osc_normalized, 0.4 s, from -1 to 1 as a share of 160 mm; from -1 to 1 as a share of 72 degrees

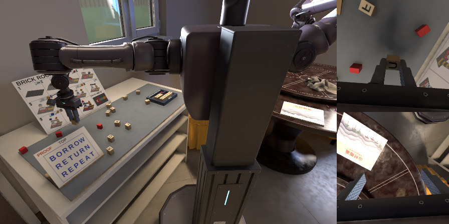R 398 -465 280, 0 0 -100, 0 100 0, 110. L 230 662 85, -1 0 -100, 31 95 0, 25. Base. Camera -506 201 582, 84 -2 -53, -3 -100 -1

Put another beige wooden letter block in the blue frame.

[0.001, -0.002, -0.001, 0.000, 0.000, 0.000, -1.00, 0.362, -0.460, 0.000, 0.000, -0.002, -0.042, 1.00, 0.000, 0.000, 0.000]
